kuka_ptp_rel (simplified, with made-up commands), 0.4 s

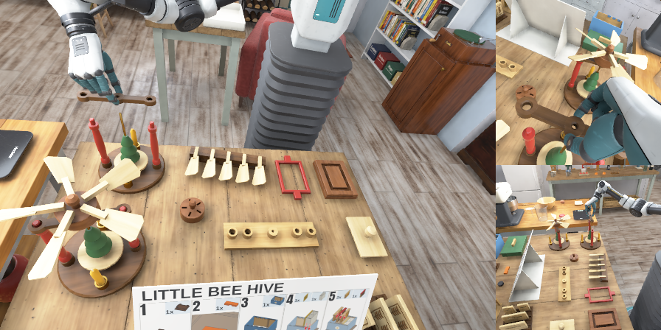R joints 47 55 59 73 -91 -21, 496 -566 292, -5 34 -94, 99 14 0, 13, tips 15 28 124, 15 67 125, 6 45 63, -10 43 56, -22 42 50. Torso joints 395. Base. Camera 1049 -298 714, -67 11 -74, -2 99 17

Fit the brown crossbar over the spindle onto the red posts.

PTP_REL {A1 -1.39, A2 0.44, A3 -0.16, A4 0.96, A5 0.98, A6 -0.69}
GRIP(0.0)
